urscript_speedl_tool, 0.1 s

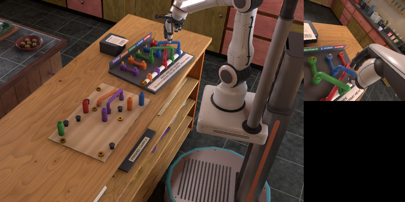R 145 1092 1806, -1 100 3, -7 -3 100, 28, tips 21 42 176, 34 91 178, 9 91 178, -14 58 91, -31 56 82. Base. Camera 1234, 3 65 76, 100 -5 0

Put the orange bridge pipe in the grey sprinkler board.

speedl(in_tool([0.144, -0.145, -0.083, 0.10, -0.04, -0.31]), a=5)
rq_move(203)
set_thumb([0.000, 0.000, 0.000])
set_index([0.000, 0.000, 0.000])
set_middle([0.000, 0.000, 0.000])
set_ring([0.000, 0.000, 0.000])
set_little([0.004, 0.000, 0.013])
set_base([0.000, 0.000, 0.00])
